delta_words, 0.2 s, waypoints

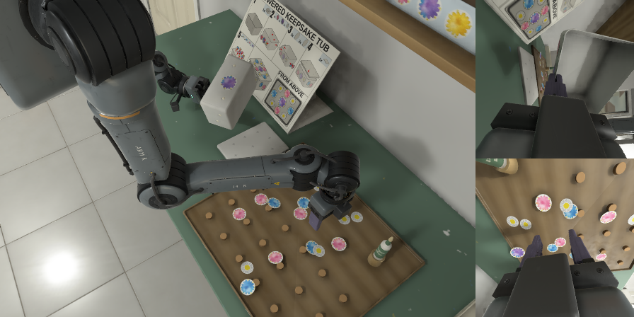R 205 827 423, 1 100 2, -83 2 -56, 55. L -54 826 834, 87 -5 -49, -18 -96 -23, 2. Base. Camera 923, -1 81 59, 100 1 0

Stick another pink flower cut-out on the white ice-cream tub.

R right 36 down 17 near 29 tipnear 1 cw 1 tipleft 1 L right 0 tipaway 0 close 1 B500500500
